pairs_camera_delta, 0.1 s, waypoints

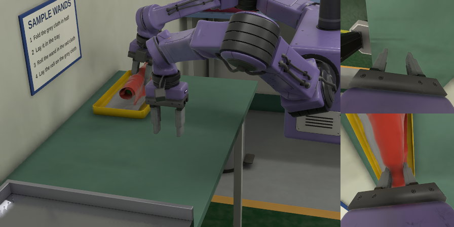R -96 -113 1777, -18 85 49, 94 30 -18, 33. L -4 39 1367, 4 90 43, -94 -11 31, 50. Base. Camera 1559, -4 -90 -43

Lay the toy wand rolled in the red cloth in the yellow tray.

R: position x=-36 y=-21 z=+49 rotation rx=+1.5 ry=-2.2 rz=+3.2 grip=-3 | L: position x=+0 y=+0 z=+0 rotation rx=+0.3 ry=-0.5 rz=-0.5 | base forward=+0 left=+0 turn_left=+0.0
